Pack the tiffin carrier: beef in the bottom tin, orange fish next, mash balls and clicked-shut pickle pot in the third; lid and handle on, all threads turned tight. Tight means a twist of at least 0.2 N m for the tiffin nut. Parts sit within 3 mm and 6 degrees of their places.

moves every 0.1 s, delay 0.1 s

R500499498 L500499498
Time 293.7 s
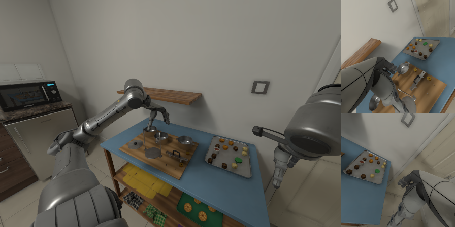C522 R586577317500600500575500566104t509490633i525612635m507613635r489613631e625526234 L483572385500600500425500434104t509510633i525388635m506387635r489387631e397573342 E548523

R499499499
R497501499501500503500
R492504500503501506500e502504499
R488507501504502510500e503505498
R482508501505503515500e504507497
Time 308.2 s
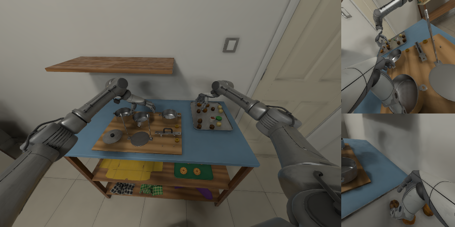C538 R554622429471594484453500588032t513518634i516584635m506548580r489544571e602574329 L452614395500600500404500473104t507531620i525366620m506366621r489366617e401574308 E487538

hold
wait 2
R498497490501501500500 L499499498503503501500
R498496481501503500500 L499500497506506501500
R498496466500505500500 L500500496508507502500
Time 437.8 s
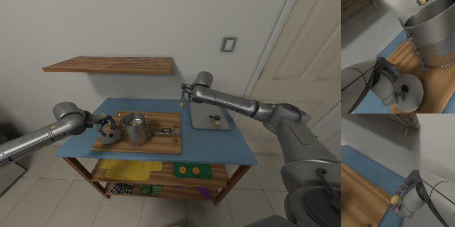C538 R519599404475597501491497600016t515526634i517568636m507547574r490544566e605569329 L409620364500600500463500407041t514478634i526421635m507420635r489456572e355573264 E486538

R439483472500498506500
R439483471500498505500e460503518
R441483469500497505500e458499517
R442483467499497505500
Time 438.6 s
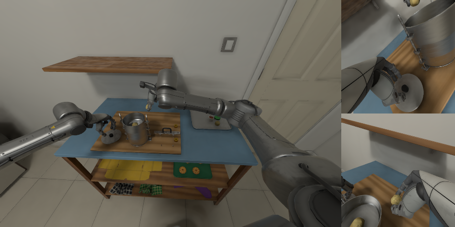C538 R469586379463593498485496599016t515526634i517569636m507547574r490544566e573572342 L409620364501600500463500407041t514478634i526421635m507420635r489456572e356573264 E486538

R458495462499498503500t499505499r500501499e462499504
R468501469499498503500t499505499
R481508481500499503500t499505499
R492516491t499505499
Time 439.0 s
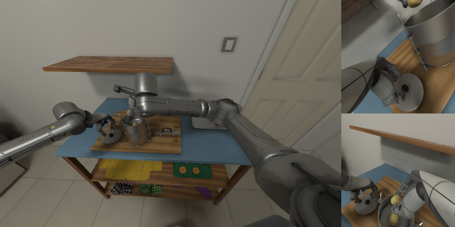C538 R448583362459591496482496598016t515526634i517568636m507547574r490545565e557572344 L409620364501600500463500407041t514478634i526421635m507420635r489456572e356573264 E486538

R498524497t499505499
R501530499t499505499
R501529499t499505499
R501523499t499505499
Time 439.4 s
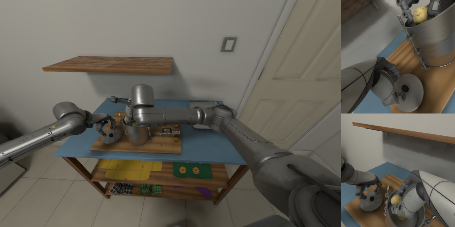C538 R445592360458590496482496598016t515526634i517568636m507547574r490545565e555579342 L409620364501600500463500407041t514478634i526421635m507420635r489456572e356573264 E486538

R501512499t499505499
Rt499505499
Rt499505499
Rt499505499
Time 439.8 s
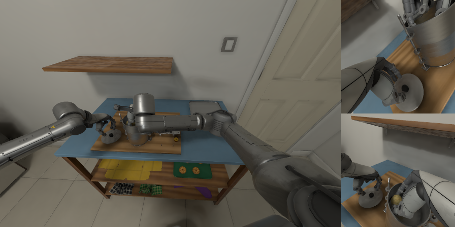C538 R445599360458590496482496598016t515526634i517568636m507547574r490545565e556583341 L409620364501600500463500407041t514478634i526421635m507420635r489456572e356573264 E486538

Rt499505499
Rt499505499
R502499499t499505499
R503499500t499505499
Rt499505499
Rt499505499
Rt499505499
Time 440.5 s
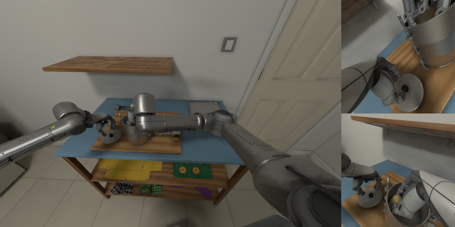C538 R445599360458590496482496598016t515526634i517568636m507547574r490545565e556583341 L409620364501600500463500407041t514478634i526421635m507420635r489456572e356573264 E486538

Rt499505499
Rt500503500i500497499
R501498499t500501500i500499500
R501493499t500499500i500501500
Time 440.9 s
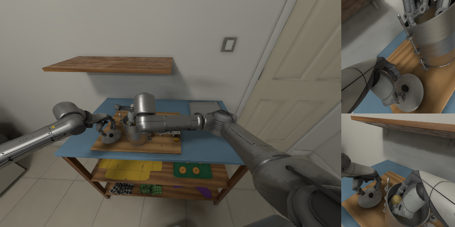C538 R445599360458590496482496598016t515526634i517568636m507547574r490545565e556583341 L409620364501600500463500407041t514478634i526421635m507420635r489456572e356573264 E486538

R501485499e499489504
R502476499t500499500i500501500
R502469499t500499500i500502500
R505469499t499495500i500505500
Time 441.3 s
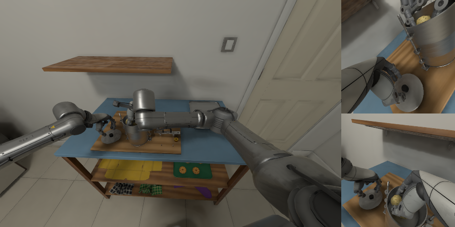C538 R445595360457590496482496598018t514524634i517570636m507547574r490545565e556579342 L409620364501600500463500407041t514478634i526421635m507420635r489456572e356573264 E486538

R511476499500501499500t499492500i500511500m500500502r500499503
R524486499500502498500t498490500i499513500r500499505
R540495498500503497500t499493500i499510500m500500502e529495499
R554502499500503496500t500497500m500500504r500500503e544498496
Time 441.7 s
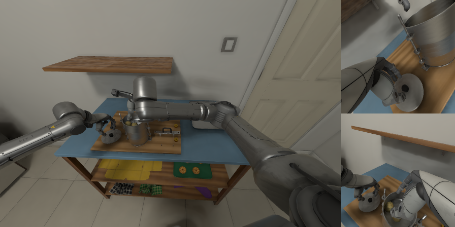C538 R450584360459591497483496599030t513517634i517580636m507547576r490544568e558574343 L409620364501600500463500407041t514478634i526421635m507420635r489456572e356573264 E486538

R563507501500503496500t500501500m500500504e553501491
R566511505500504495500t500502500r500500501e558502487
R566515510500505494500t500502500e558502483
R564518514500505493500e555500481
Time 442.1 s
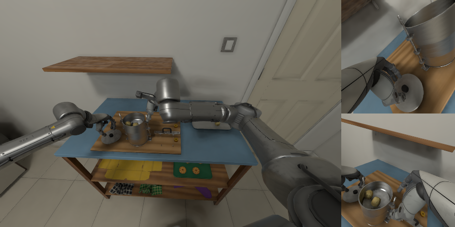C538 R474587361463593499488496599035t513515634i516585636m507547580r490544571e579574340 L409620364501600500463500407041t514478634i526421635m507420635r489456572e356573264 E486538

R563520518500505493500e552499478
R561520520499506493500e548497477
R562520521499507492500e544495476
R562520519499507492500e541493475
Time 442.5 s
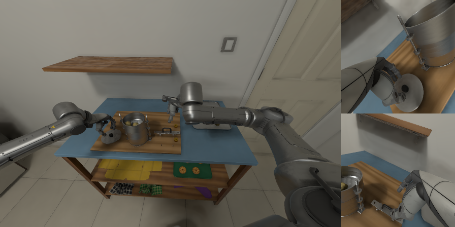C538 R500595368472596502496497600034t513516634i516585636m507547580r490544571e601573331 L409620364501600500463500407041t514478634i526421635m507420635r489456572e356573264 E486538

R562520518500506492500e539492473
R561519518500506493500
R561519518499507493500
R561520518499507493500
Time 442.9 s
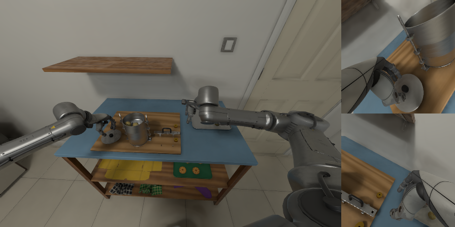C538 R523603375481598503503498600034t513516634i516585636m507547580r490544571e618570319 L409620364501600500463500407041t514478634i526421635m507420635r489456572e356573264 E486538

R561520519499506493500
R561520519499506493500e521488479
R562519519499506493500
R559519518499505494500
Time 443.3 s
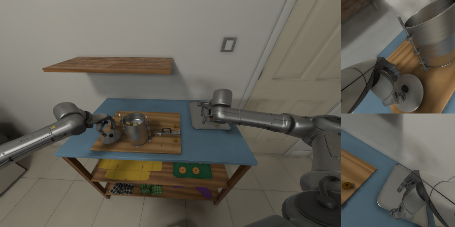C538 R552612384492600501513500599034t513516634i516585636m507547580r490544571e628566309 L409620364501600500463500407041t514478634i526421635m507420635r489456572e355573264 E486538

R554518516499504495500
R544516513500503497500
R531511510500502498500
R518506506
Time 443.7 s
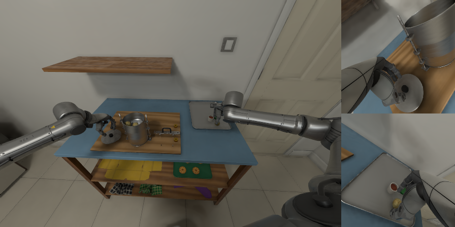C538 R572619391498600500519501598034t513516634i516585636m507547580r490544571e634563302 L409620364501600500463500407041t514478634i526421635m507420635r489456572e355573264 E486538

R507502502501501499500
hold
hold
hold
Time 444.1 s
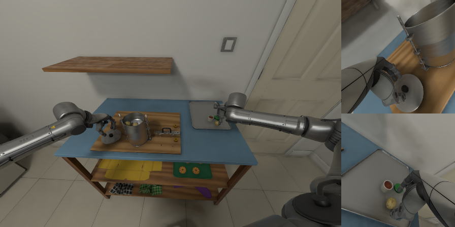C538 R579622393500600500520500598034t513516634i516585636m507547580r490544571e635563301 L409620364500600500463500407041t514478634i526421635m507420635r489456572e355573264 E486538

hold
R498499498
R497499498
hold
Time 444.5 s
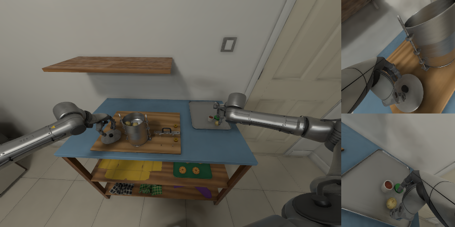C538 R579622393500600500520500598034t513516634i516585636m507547580r490544571e635563301 L409620364500600500463500407041t514478634i526421635m507420635r489456572e355573264 E486538

hold
hold
R500505499t500503500i500495500
R499512499t501504500i500494500
R499517499i500494500
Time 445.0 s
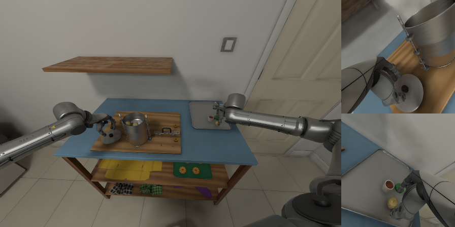C538 R578623393500600500520500598033t513517634i516584636m507547580r490544571e634564301 L409620364500600500463500407041t514478634i526421635m507420635r489456572e355573264 E486538

R500517499t501504500i500493500
R500511498t501504500i500493500
Rt501504500i500493500
Rt501504500i500493500
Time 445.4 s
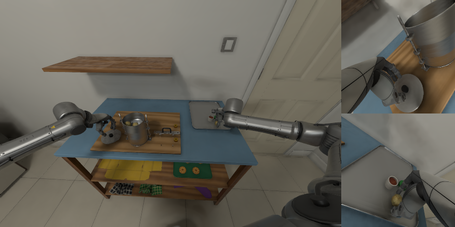C538 R578629393500600500520500598024t514522634i516576636m507547580r490544571e634568301 L409620364500600500463500407041t514478634i526421635m507420635r489456572e355573264 E486538

Rt501504500i500493500
R500499499499500500500t501505500i501493499
Rt500502500i500496499
Rt500505499i501494498m500500498r500500498
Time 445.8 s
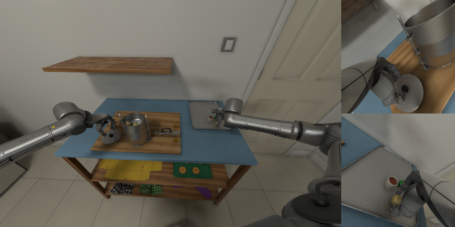C538 R578629393500600500520501598017t514525635i517569636m507547580r490544571e634568301 L409620364500600500463500407041t514478634i526421635m507420635r489456572e355573264 E486538

Rt500505499m500500497r500500497
Rm500500496r500500497
Ri500496499m500500497r500500497
hold
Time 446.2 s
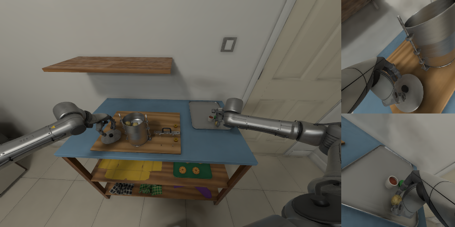C538 R578630393500600499520501598017t514525634i517568636m507547577r490544568e634567301 L409620364500600500463500407041t514478634i526421635m507420635r489456572e355573264 E486538

Rm500500498r500501498
R500498499
R500495499
R500488499
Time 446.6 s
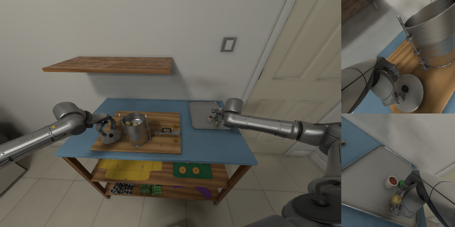C538 R578629393500600499520501598017t514525634i516568636m507548575r490545566e634567301 L409620364500600500463500407041t514478634i526421635m507420635r489456572e355573264 E486538

R499481499e500489503
R497476499500499499500e499485505
R493474498500498498500e497487507
R481476496499497498500e492496512
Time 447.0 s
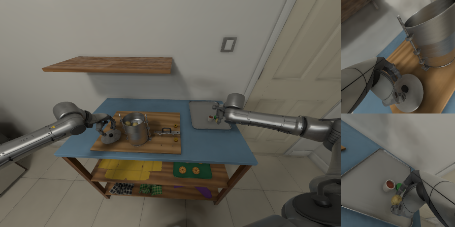C538 R578622393501600500519500598017t514525634i516568636m507548574r490545566e634563302 L409620364500600500463500407041t514478634i526421635m507420635r489456572e355573264 E486538

R467480494498496497500e485504520
R451483491497495496500e477508529
R440483490498495495500
R434482489498494495500
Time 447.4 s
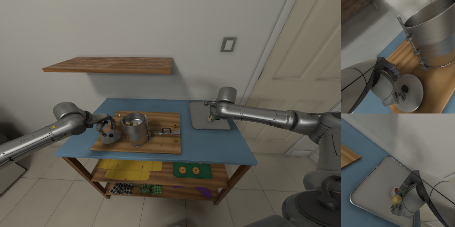C538 R562614390505600497514502599017t514525634i516568636m507548574r490545566e629563309 L409620364500600500463500407041t514478634i526421635m507420635r489456572e355573264 E486538

R433480489497494495500
R434478488497494495500
R435477488498494495500e448499539
R436477488498494495500e443496537
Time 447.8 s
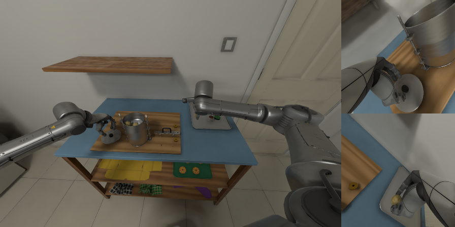C538 R536606386513599495506505600017t514525634i516568636m507548574r490545566e612567325 L409620364500600500463500407041t514478634i526421635m507420635r489456572e355573264 E486538

R436477488498493494500e443484534
R436477488498493494500e443464531
R436476487498493495500e443448527
R436477487498494495500e440446520
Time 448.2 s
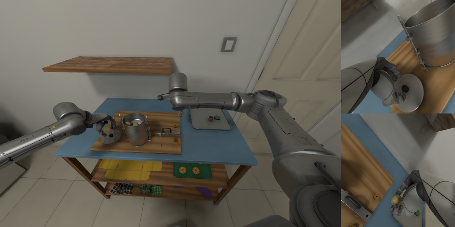C538 R513598382521598494498507600017t514525634i516568636m507548574r490545566e589559339 L409620364500600500463500407041t514478634i526421635m507420635r489456572e356573264 E486538

R436479487498493494500e437455514
R435479489499493494500e433460508
R436480490499493494500e432470503
R438482489499492494500e432474498
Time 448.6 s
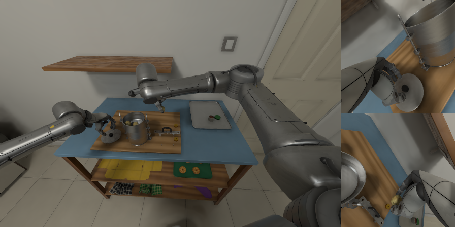C538 R483588377532595494488510599017t514525634i516568636m507548574r490545566e563538345 L409619364501600500463500407041t514478634i526421635m507420635r489456572e356573264 E486538

R443485486499492493500e436474492
R456487480500492494500e449482491
R469491474500493495500e462483490
R482498472500494495500e476483491
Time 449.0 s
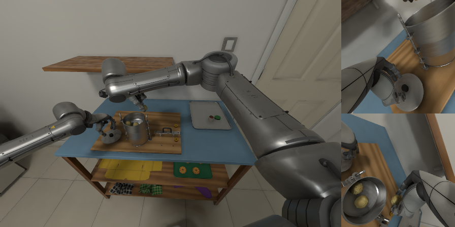C538 R462582370542591496479514597017t514525634i516568636m507548574r490545566e538528343 L409620364501600500463500407041t514478634i526421635m507420635r489456572e356573264 E486538

R491505474501495496500e482489493
R496515482500496497500
R500524492500498498500
R501530498
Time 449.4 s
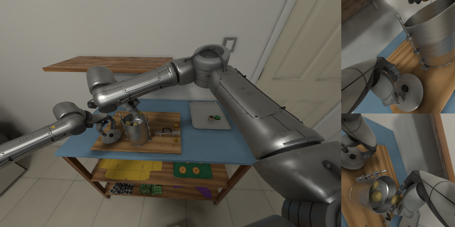C538 R457585362547588500473514595017t514525634i516568636m507548574r490545566e530523341 L409620364501600500463500407041t514478634i526421635m507420635r489456572e356573264 E486538

R501532499
R501528499
R501521498
R502512498
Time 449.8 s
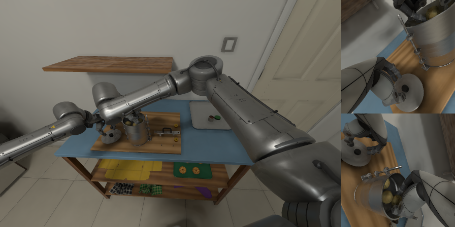C538 R457599361548588500473515595017t514525634i516568636m507548574r490545566e528531342 L409620364501600500463500407041t514478634i526421635m507420635r489456572e356573264 E486538

R502504499
hold
hold
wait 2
R502499500
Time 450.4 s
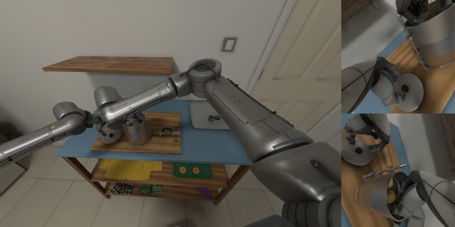C538 R457601361548588500473515595017t514525634i516568636m507548574r490545566e528533342 L409620364501600500463500407041t514478634i526421635m507420635r489456572e356573264 E486538

R503499500
hold
hold
hold
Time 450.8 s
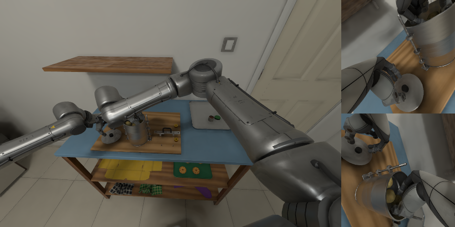C538 R458601362548588500473515595017t514525634i516568636m507548574r490545566e529533342 L409620364501600500463500407041t514478634i526421635m507420635r489456572e356573264 E486538

R501498499t500502500i500498500
R501496499t500499500i500499500
R501488499i500501500
R501480499e500488498
R501470499t500499500i500501500e501482497
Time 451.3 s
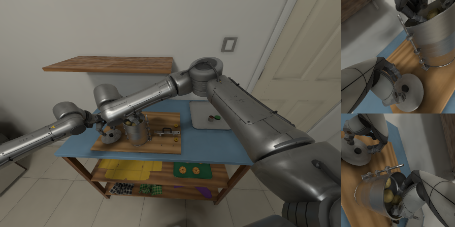C538 R458598361548588500473515595019t514523635i516569636m507548574r490545566e529532342 L409620364501600500463500407041t514478634i526421635m507420635r489456572e356573264 E486538

R502464499i500502500e503479496
R506468498500498501500t500496500i500508500m500500502r500499502
R513478497500495503500t499494500i500511500r500499504
R526491496499493505500t499491500i500513500m500500502r500499505
